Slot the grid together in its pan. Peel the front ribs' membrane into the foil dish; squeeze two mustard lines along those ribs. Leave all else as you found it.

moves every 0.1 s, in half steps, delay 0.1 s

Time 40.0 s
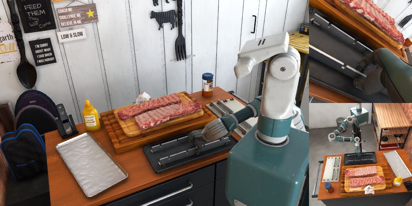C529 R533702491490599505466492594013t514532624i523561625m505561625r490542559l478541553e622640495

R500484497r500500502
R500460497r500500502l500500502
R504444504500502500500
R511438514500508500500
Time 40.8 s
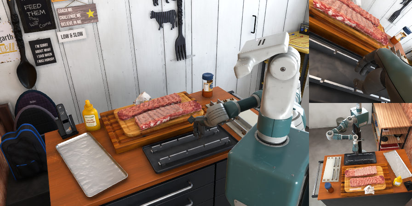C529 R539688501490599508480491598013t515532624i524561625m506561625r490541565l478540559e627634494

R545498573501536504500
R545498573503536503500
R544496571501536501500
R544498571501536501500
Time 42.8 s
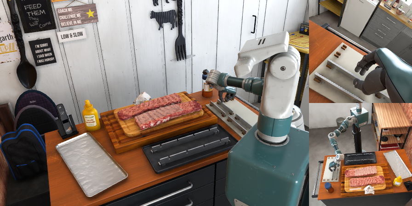C529 R587689584499598520591493540013t515532624i524561625m506561625r490541566l478540559e617634498

R510532513503508500500
R504514501
hold
hold
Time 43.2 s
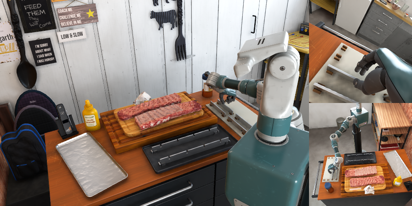C529 R589694587500598521593492535013t515532624i524561625m506561625r490541566l478540559e611637499

hold
R500514497499500499500
R499528499
R499534499
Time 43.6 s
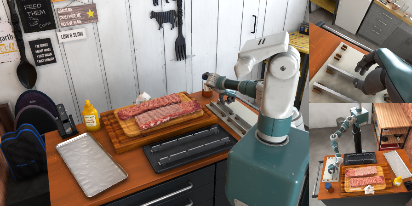C529 R589697588501598520593492535013t515532624i524561625m506561625r490541566l478540559e610637499

R500530497
R501516496
hold
R500498494
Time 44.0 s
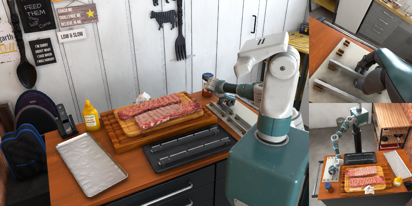C529 R589702588501598520593492535013t515532624i524561625m506561625r490541566l478540559e608639499

Rt500504500i500496500m500495500
hold
Ri500496500m500495500
Rt500504500i500496500m500495500
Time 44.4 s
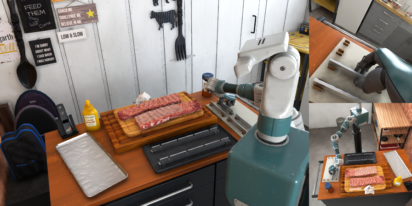C529 R589702588501598520593492535007t515535624i524558625m506557625r490541566l478540559e608640499

Ri500496500m500495500
Rt500503500i500496500m500495500
Rt500499500i500495500m500500499
Rt500505498i499499499m500498498
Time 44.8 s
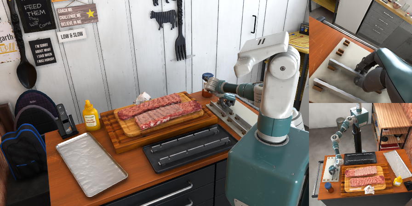C529 R589702588501598520593492535002t515536625i524554626m506553626r490541566l478540559e608639499

Rt501512496i499497498m500495497r500500498l501500498
Rt502519493i498495497m499492496r500500497
R500486497i498493497m499491496l501501497
R501464496t502516494r500500497
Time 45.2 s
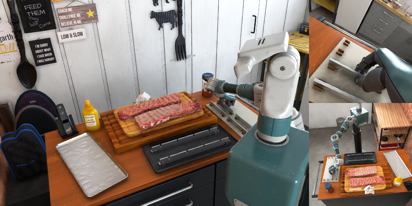C529 R589701588501598520593492535000t515538624i524554625m506553625r490541563l479540557e608639499

R501450496r500500497l500500498
R500448494l500500498
R499462496r500500497l500500498
R500480497
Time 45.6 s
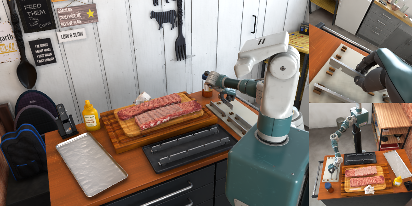C529 R589692588501598520593492535000t515538624i523554625m506553625r490541561l479540555e610636499

R500494497r500500497l500501498
hold
hold
R486480480500498500500t501515494r499501498l500501498
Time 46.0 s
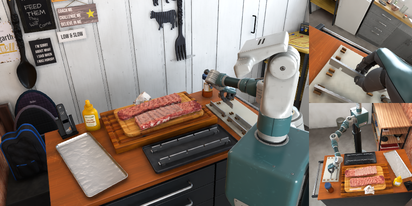C529 R589691588501598520593492535000t515538624i523554625m506553625r491541558l478541553e610636499

R470462463
R456450445
R443448435500498500500r500502499
R438454430
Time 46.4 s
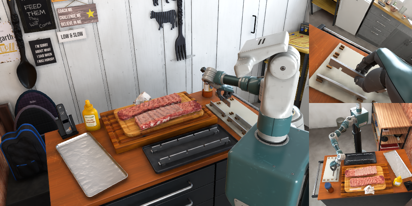C529 R580682578501598520593492536000t515538624i523554625m506553625r490542556l478542551e614633499

R433466425499498499500
R431478422500498497500e483494505
R428486422
R428492420500498500500
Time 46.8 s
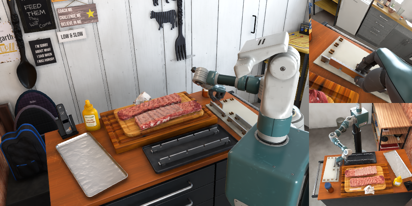C529 R567677564501598521592491537000t515538624i523554625m506553625r490543556l478542551e613632499

R428496420e466494508
R428498420499498499500e462470509
R426496421e452452510
R428496422500498500500
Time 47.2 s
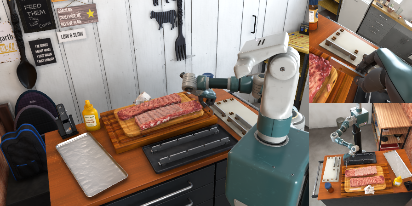C529 R551677547501598521592490539000t515538624i523554625m506553625r490543556l478542551e606629501

R429498421
R431498420500498500500e432450502
R429496421e428448497
R429496421500498500500e424458493
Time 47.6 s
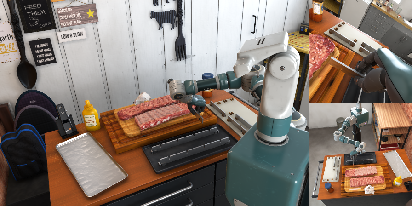C529 R536677531501598522591490540000t515538624i523554625m506553625r490543556l478542551e593619502

R429500421e418460487
R429502421499498499500e414454480
R431506422e410456473
R433514425500498500500e410462467
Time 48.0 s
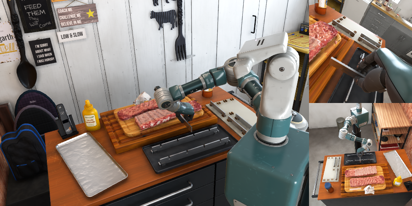C529 R520677514502598521591489541000t515538624i523554625m506553625r490543556l478542551e576609499

R438520430e416482467
R445526437
R450530443500498500500e434510472
R454534447e431506466
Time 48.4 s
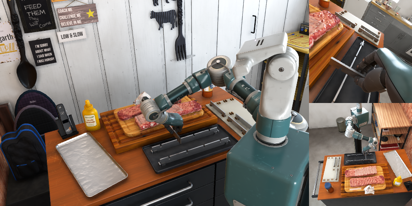C529 R506684499502598522590489542000t515538624i523554625m506553625r490543556l478542551e554606491

R456536448e438514468
R461536454
R469530466t500515495m499491495
R483518480
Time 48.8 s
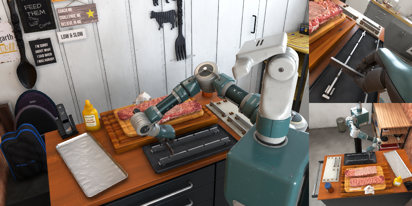C529 R498690491502598522590489542000t515538624i523554625m506553625r490543556l478542551e545608486

hold
R501498496
hold
R500500497
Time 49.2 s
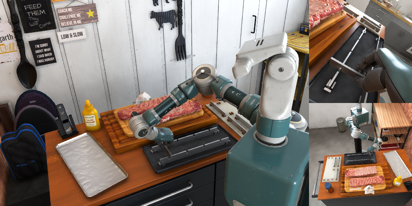C529 R497692489502598522590489542000t515538624i523554625m506553625r490543556l478542551e542610485

R501508501497498500500
R504518504496498499500
R504520504
R503518500
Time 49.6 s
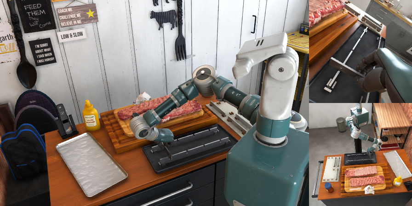C529 R497695490502598520590489543000t515538624i523554625m506553625r490543556l478542551e542612485

R500516497
R499516496
R500516497
R500516497
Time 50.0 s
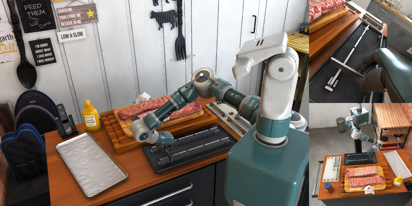C529 R497699490502598520590489543000t515538624i523554625m506553625r490543556l478542551e542614485

R500516497
R500516497
hold
hold
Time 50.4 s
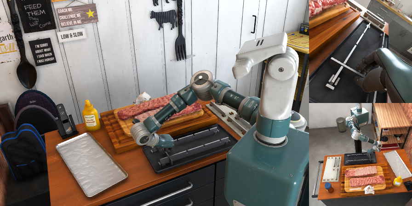C529 R497702490502598520590489543000t515538624i523554625m506553625r490543556l478542551e541616485

hold
R500500497t500511496i499495498m500494497
Rt500504499i500498500m500498499
Rt500499500i500501500m500501500
Rt500499500i500501500m500501500
Rt500498500i500502500m500502500
Rt500498500i500503500m500502500
Rt500496500i500504500m500504500
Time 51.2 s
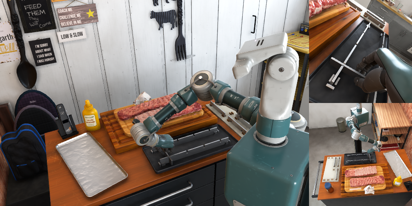C529 R497702490502598520590489543003t514536624i523556625m506554625r490543556l478542551e541616485

Rt500497500m500504500r500499501l500500501
Rm500504500r500498504l501498503
Ri500502500m500503500l501497504
R501494496r500499507l500499503
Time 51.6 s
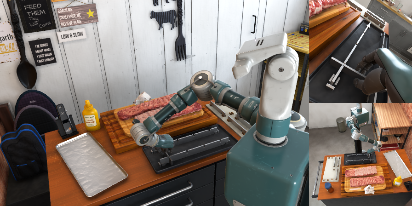C529 R497702490502598520590489543011t514533624i523559625m506559625r490541558l478541553e541616485

R503472497r500499505l500499502
R504450499r500499504l500500502
R515438505r500500502
R531440512r500500502l500500502
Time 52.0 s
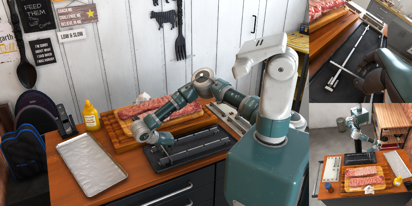C529 R498695490502598520589489543013t514533624i523561625m506561625r490540564l478540556e544611486

R558456525500502500500r500500502
R580476537l500500502
R591488545501502501500
R594494545501504501500e586482531
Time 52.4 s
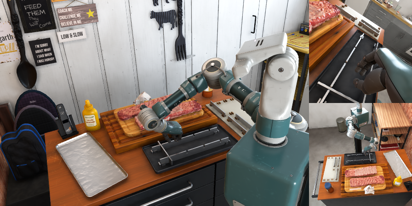C529 R509688496502598520590490543013t514533624i523561625m506561625r490540566l478540558e555606491

R595498544l501500501
R594498543
R595498544500502500500
R597498545
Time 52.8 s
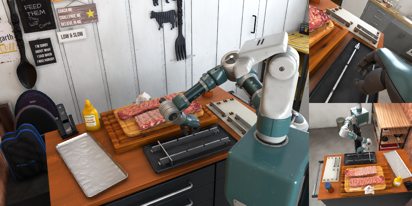C529 R532687507501598520591491541013t514533624i523561625m506561625r490540566l479540559e581603499

R597498545501504499500
R595498544
R595498544e610528496
R595498544501502501500e615538489
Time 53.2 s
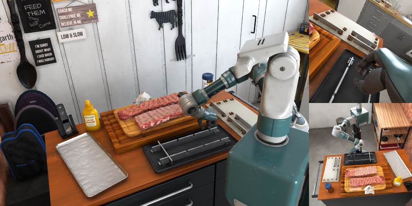C529 R551687516501598520591491539013t514533624i523561625m506561625r490540566l479540559e598604499

R595498544e615550481
R595498544500502500500e608560474
R595498544500504500500e605560465
R595498544e594550459
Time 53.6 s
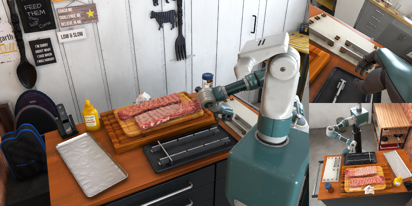C529 R574686528500598519592492538013t514533624i523561625m506561625r490540566l479540559e629618493

R594498543503502500500e581542458
R594500543503502500500
R591508543
R583518540500502500500
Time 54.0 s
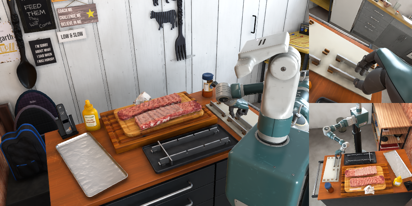C529 R592686537500598520593492536013t514533624i523561625m506561625r490540566l479540559e642624486

R556532526
R529540513503502500500
R510526502
hold
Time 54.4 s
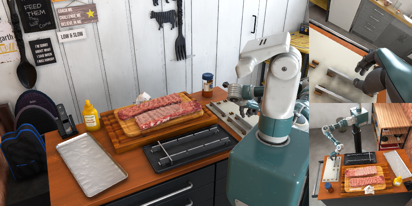C529 R605694543500598520593492535013t514533624i523561625m506561625r490540566l479540559e648628481

R499498496
hold
R499500496
R493510493
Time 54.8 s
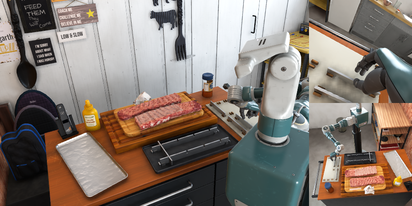C529 R605694543500598521593492535013t514533624i523561625m506561625r490540566l479540559e648628481

R489520488500498497500
R490524490501498496500
R496524493
R499522496
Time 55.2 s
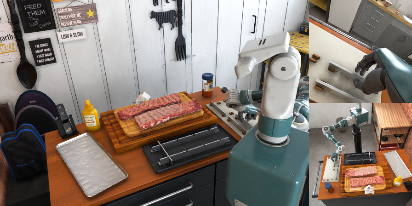C529 R603699542502598521593490536013t514533624i523561625m506561625r490540566l479540559e645627483

R501522496
R500514497
hold
hold
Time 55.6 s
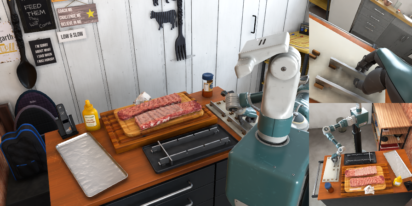C529 R604702542502598521593490536013t514533624i523561625m506561625r490540566l479540559e644627484

Rt501502500i500498500m500497500
Rt501505500i500496500m500495500
Ri500496500
Rt500504500i500495500m500495500
Rt500504500i500495500m501500500
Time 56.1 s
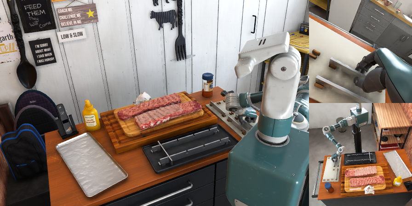C529 R604702542502598521593490536005t515537624i523557625m506557625r490540566l479540559e644627484

Rt500504500i500495500m500501500
Rt499500500i500499500m500498500
Rt500506498i499496498m499495498r500500499
Rt501512495i498493497m499492497r500500497l500500497
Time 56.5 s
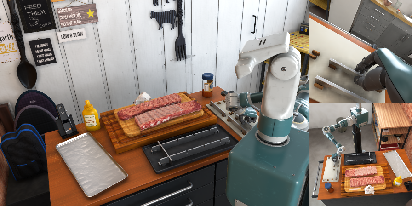C529 R604702542502598521593490536002t515538625i524555626m506556626r490540566l479540559e644627484

Rt502517493i498491496m499491496
R500494497r500500497
R499476496i498491496r500500497l501501498
R499458496r500500497l501501498
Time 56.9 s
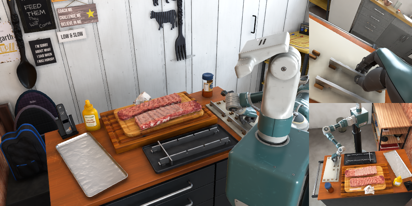C529 R604700542502598521593490536000t515540624i523555625m506555626r490540562l479540556e645627483

R501450496r500500497l500501498
R501454496m500492496r500500497l500500498
R500472497
R500490497i499491497r500501497l500500498
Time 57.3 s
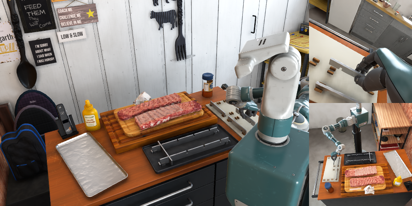C529 R603692542502598521593490536000t515540624i523555625m506554625r490540559l479541553e647627481

hold
hold
R482476487r499501499l500501499
R462454475
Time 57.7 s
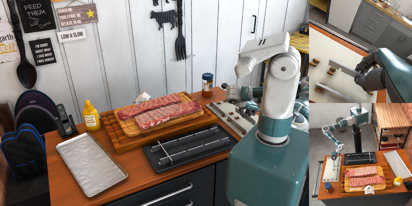C529 R602690541502598521593490536000t515540624i524554625m506554625r490541557l478541552e647627482

R438444465500498503500
R423448458r500502499
R412458452
R406472449500498500500
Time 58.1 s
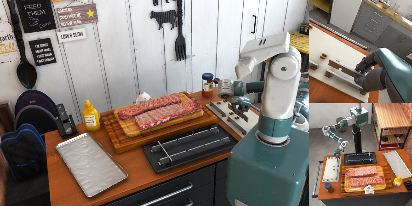C529 R589680534501598522593491536000t515540624i524554625m506554625r490542556l478542551e642625485

R405484447499498501500
R405492447
R403496446499498501500
R403498446e408474531
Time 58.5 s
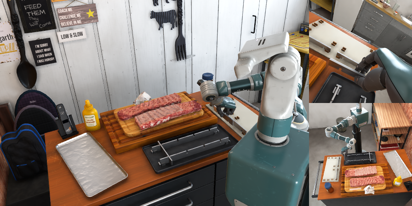C529 R568678524500598521592492537000t515540624i524554625m506554625r490543556l478542551e626619495

R402498447499498501500e402468525
R402498447500498503500e395452515
R403504446e390450507
R406510449499498501500e387458498
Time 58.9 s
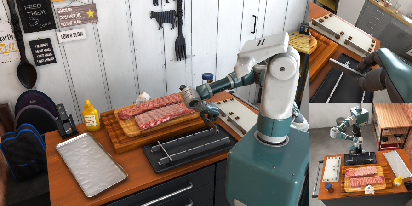C529 R544678512499598521592493539000t515540624i524554625m506554625r490543556l478542551e597609500

R413520450499498501500e398480495
R422528456500498503500e410502493
R431536461
R438540465
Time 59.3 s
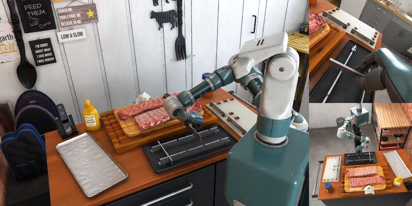C529 R528683503498598521591494540000t515540624i524554625m506554625r490543556l478542551e580606499

R450540471499498501500
R461538477
R478522485
hold
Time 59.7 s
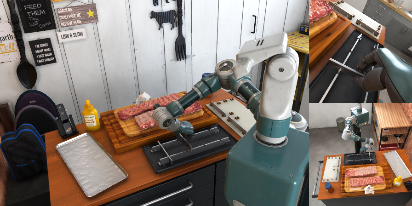C529 R518692498498598520591494541000t515540624i524554625m506554625r490543556l478542551e566612497

hold
hold
hold
hold
R500508497500504500500
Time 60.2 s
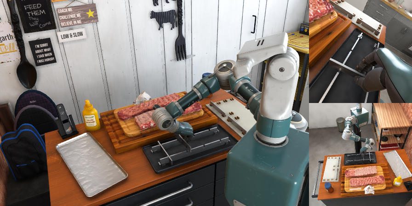C529 R518692498497598520591495541000t515540624i524554625m506554625r490543556l478542551e566612497

R500518497500508500500
R499520496
R499518496
R500518497
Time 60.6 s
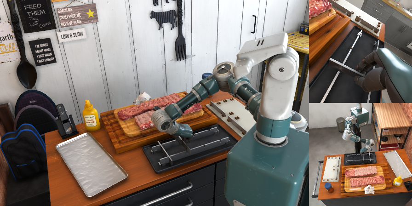C529 R518695498498598519593494537000t515540624i524554625m506554625r490543556l478542551e565614497

R500516497
R500516497
R500516497
R500518497t502515495i497490496
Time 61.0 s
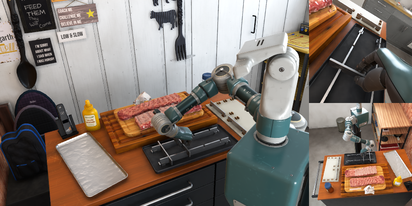C529 R518699498498598520593495538000t515540624i524554625m506555625r490543556l478542551e564616497

R500516497
hold
hold
hold
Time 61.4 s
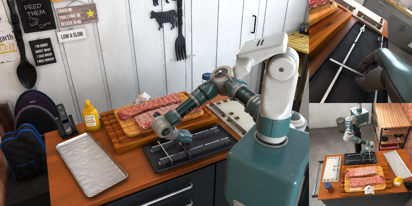C529 R518702498498598520593495537000t515539624i523554625m506554625r490543556l478542551e563618497

R501500499t501511496i499493497m500494497
Rt500504499i500498499m500498499
Rt500499500i500501500m500501500
R500500497t500499500i500501500
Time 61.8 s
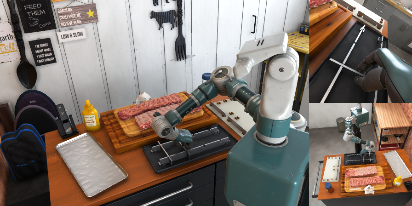C529 R518702498498598519593495538002t515538624i523556626m506556626r490543556l478542551e563618497

Rt500498500i499502500m500502500
Rt500498500i500502500m500503500
Rt500495500i500504500m500505500r500499501l500499501
Rt500496500r500499502l500500503
Rr500498506l500499504
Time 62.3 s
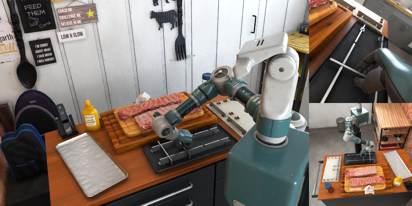C529 R518703498498598519593495538010t515534624i523559625m506560626r490542557l478541552e563618497

Rr500499504
R500494497i501501500r500497504l501498504
R500474497r500498503
R504452499r500499503l501499503
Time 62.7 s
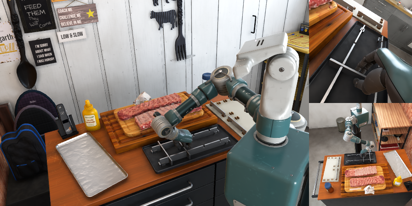C529 R518702498498598519593494538012t515533624i523560625m506561626r490540562l478540556e563618497

R510440507r500500502
R517442520r500500502l500500502
R530456543r500500502e544470508
R546472564r500501501
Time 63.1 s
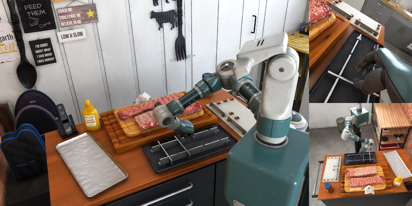C529 R520690502498598519592495538013t515533624i524561625m506561626r490539565l479539559e568612498

R554486576501502499500r500501501
R558494580
R558496580
R558496580
